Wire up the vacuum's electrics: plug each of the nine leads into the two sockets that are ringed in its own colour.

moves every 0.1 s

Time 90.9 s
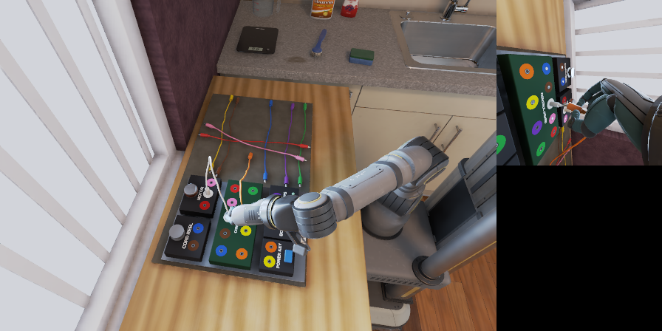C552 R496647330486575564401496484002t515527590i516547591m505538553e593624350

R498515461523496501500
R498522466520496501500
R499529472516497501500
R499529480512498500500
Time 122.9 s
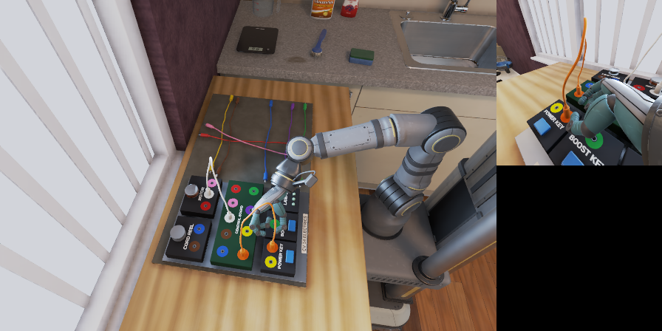C552 R513662324515566427402498479011t514523590i514556591m505537563e608619369

R495477525507511492500
R494471532509514490500
R494468537510517488500
R495469539510518488500
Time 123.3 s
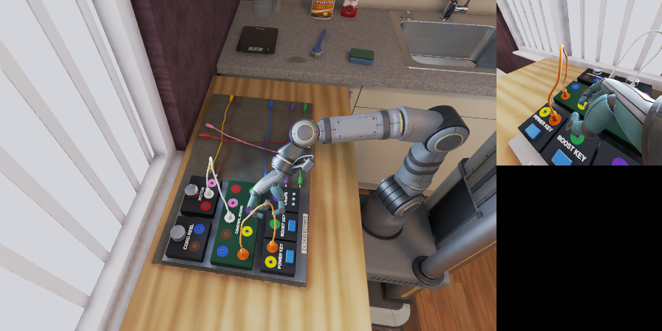C552 R511654333512571431401510493011t514523590i514556591m505537563e610619369

R498473539511518487500
R501478537511518487500
R504483534511518487500
R506487531511518488500
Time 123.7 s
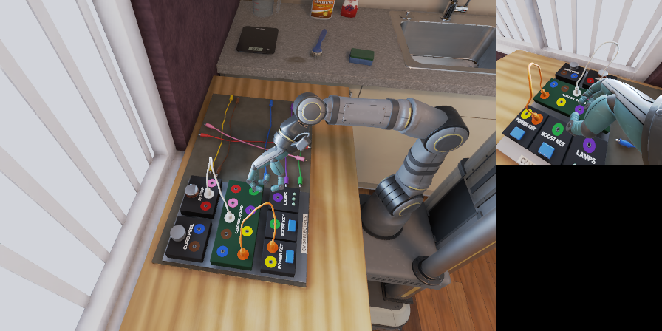C552 R511646345509578438404524515010t514523590i514556591m505537563e610619369

R508491530511518488500
R510494529511517487500
R511497529511517487500
R512498529511517487500
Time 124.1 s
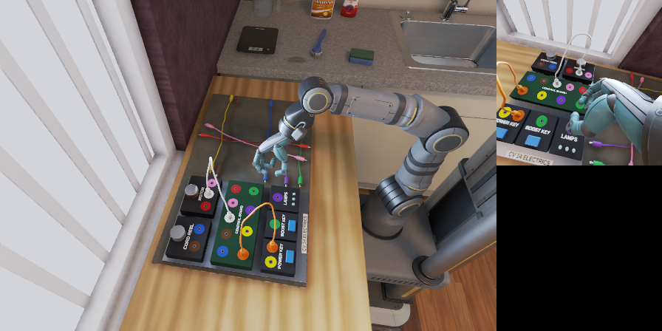C552 R514644355509584446414534537010t514523590i514556591m505537563e609619369

R513499530511517487500
R513499530511518487500
R513499530511518487500
R513499529511517488500
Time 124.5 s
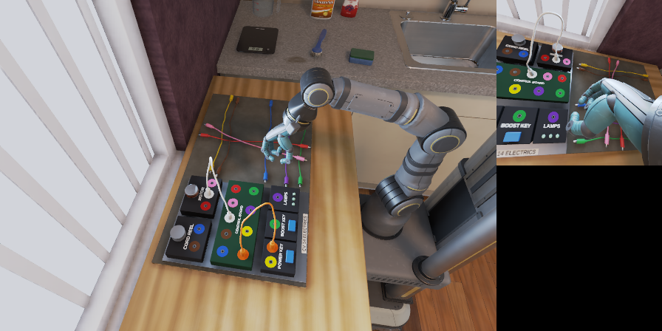C552 R519644365511588454429539558010t514523590i514556591m505537563e608619368

R514499529511517488500
R514499529511517487500
R513499530510517487500
R513499530510517487500
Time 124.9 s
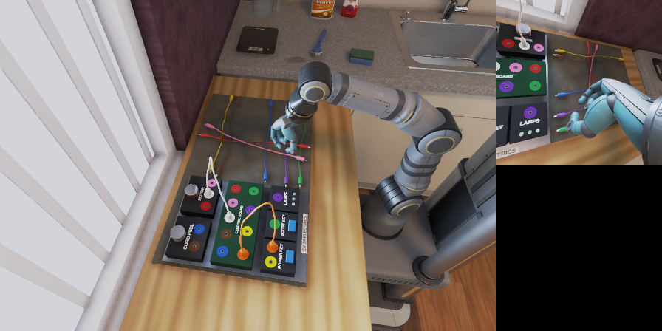C552 R524644375516591462448540575010t514523590i514556591m505537563e605620368

R513499530511517487500
R513500529511518487500
R512502528511518487500
R511504526511518487500
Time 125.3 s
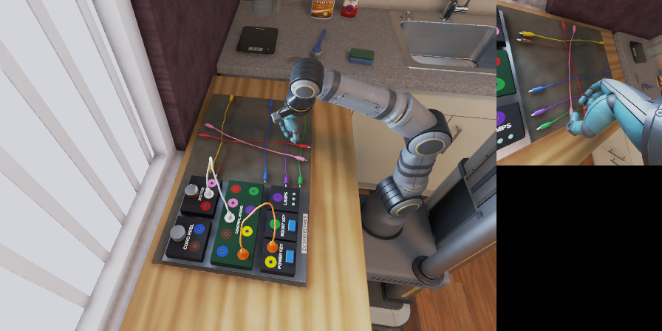C552 R528644384523592469470537588010t514523590i514556591m505537563e600620367

R510507523511517487500
R510510520511517487500
R509515518511517487500
R509521516511517487500e487504494
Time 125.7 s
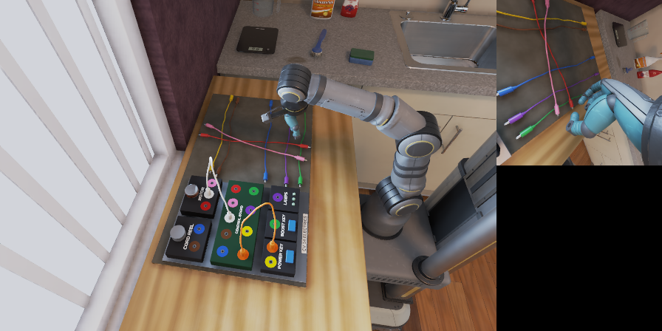C552 R532646392531592475493528596010t514523590i514556591m505537563e595621367

R508528512511517487500
R506533508511517488500
R505538504511517488500
R504541501511517488500
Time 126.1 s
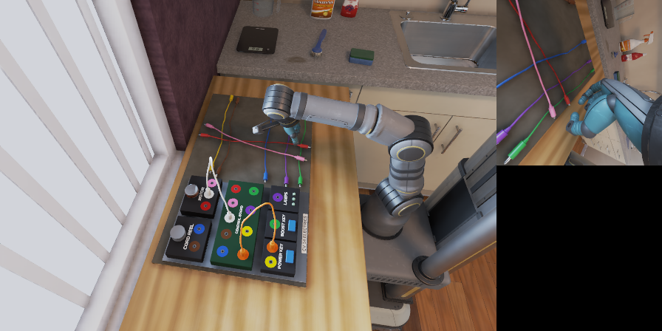C552 R535657395539590479515516598010t514523590i514556591m505537563e591623365

R504540500510516488500
R503536499509514490500
R502528500506511492500
R502520500504508495500
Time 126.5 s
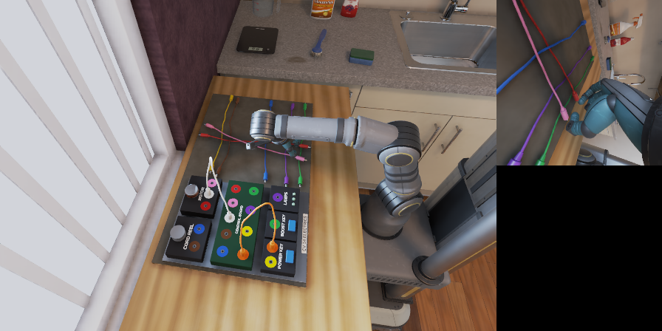C552 R536669395547586481533503594010t514523590i514556591m505537563e585625363

R501511500502504497500
hold
hold
hold
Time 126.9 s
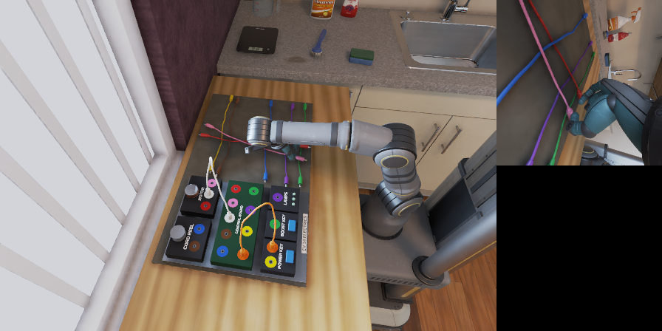C552 R537671394548585481536500593010t514523590i514556591m505537563e583626362

R502502500501503501500
R505504499501507502500
R508507497502510503500
R509509497502511504500
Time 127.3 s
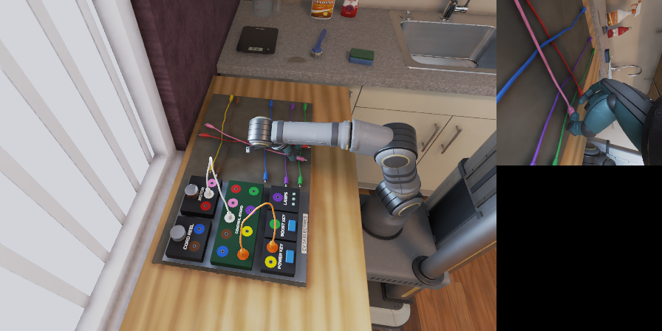C552 R538673394546587479542500591010t514523590i514556591m505537563e584625362

R508510497501509503500
R505510499
R502509500500502501500
R500506501
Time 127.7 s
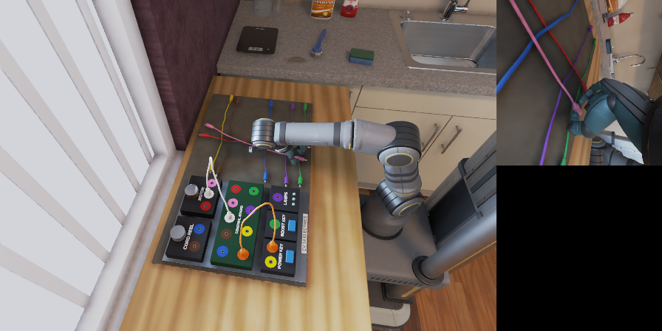C552 R540676393542588477548500587010t514523590i514556591m505537563e586625363

R500504500
hold
hold
hold
Rt500504500i500495500
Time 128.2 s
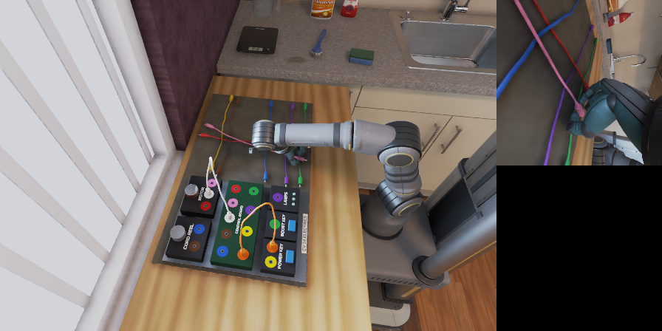C552 R540677393541588477548500588011t514523590i514556591m505537563e586625363

hold
hold
Rt500502500i500500499
Rt500502500i500501500
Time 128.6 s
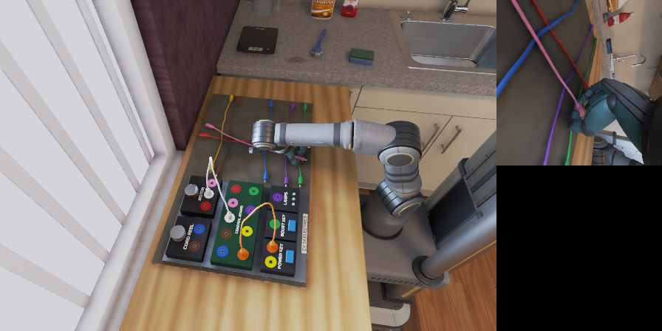C552 R540677393541588477548500587006t514527590i515554592m505537563e586625363

Rt501500500
Rt500499499i500496499m500500499
Rt500499500i500498500
Rt500502500i501495500
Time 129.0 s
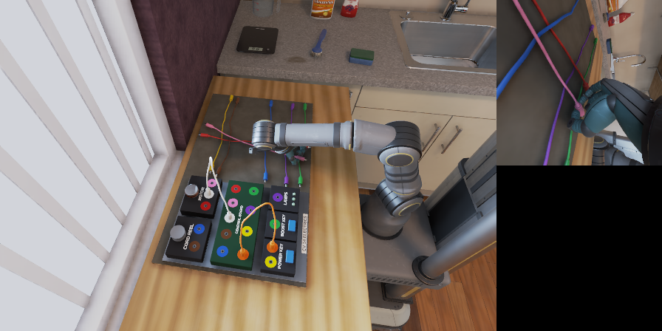C552 R540677393541588477548500588006t515527590i514555592m505537562e586625363

Ri500499500
Rt500503500i500500499
Ri500500499m500500501
Rt500502500
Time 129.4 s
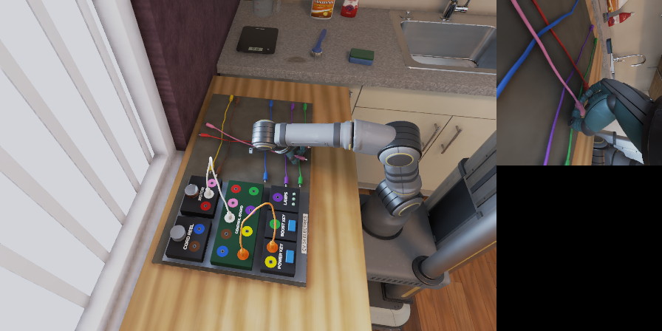C552 R540677393541588477548500588004t515529590i514555591m505537562e586625363

hold
Rt500502500i500500501
Rt500502500i500500501
Rt500502500
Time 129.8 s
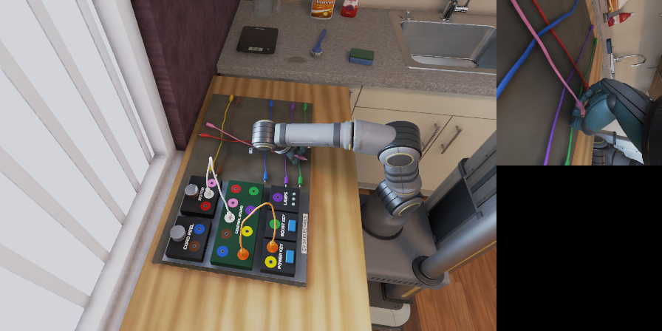C552 R540677393541588477548500588002t515531590i514555592m505537563e586625363

Rt500502500
hold
Rt500502500
Rt500499499i500497499m500500499
